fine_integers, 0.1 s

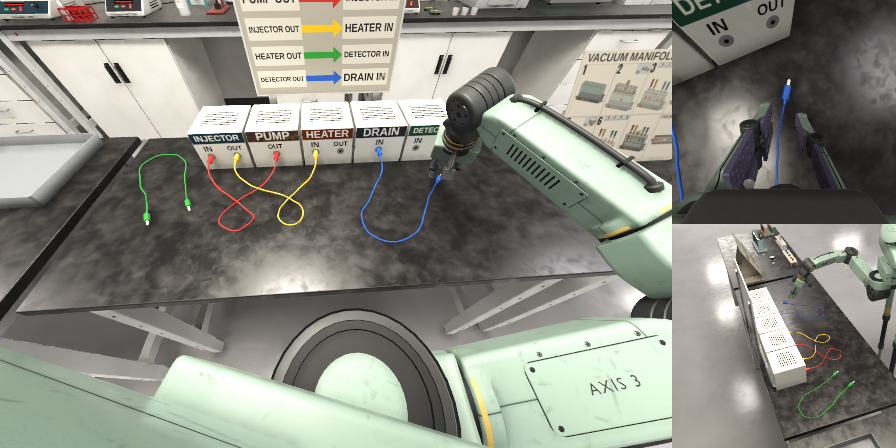R 748 -142 875, 46 -13 -88, -16 -99 6, 29. Base. Head 14 53. Camera 228 18 1252, 59 14 -79, 24 -97 0
74779,-14206,87490,29476,-2100,7410,2911,0,0,0,2396,9186

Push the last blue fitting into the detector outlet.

76001,-14575,86391,30117,-2897,5598,2912,3,1,1,2396,9171
